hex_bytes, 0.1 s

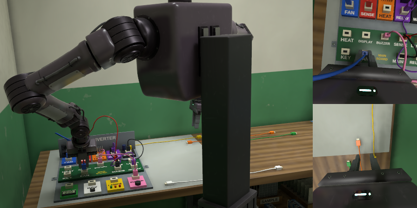R 176 516 1689, -14 99 -3, -23 0 97, 30. L -319 541 1297, -11 89 45, 98 1 22, 17. Base. Camera 1442, -1 23 97, 100 5 0

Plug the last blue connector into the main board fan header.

76886983F80178780EBAC7EA80681C800800800FFF800800800
